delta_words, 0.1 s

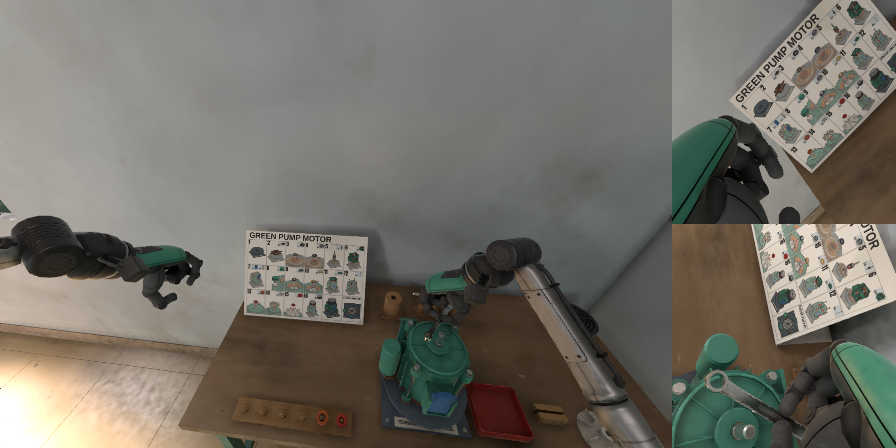R 227 471 335, 12 98 -17, -68 21 70, 0, tips 17 35 107, 19 54 108, 6 44 65, -10 42 58, -22 41 53. L -305 384 334, 0 100 0, -32 0 -95, 15, tips 17 -26 106, 18 -68 108, 6 -44 74, -10 -40 66, -21 -39 59. Base. Camera 755, 0 55 83, 100 0 0

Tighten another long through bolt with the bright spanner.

R left 11 away 13 ccw 10 open 1t500505497i500496498m500500500r500500500l500500500 L right 0 open 1t500500501i500500500m500500500r500500500l500500500 B500500500
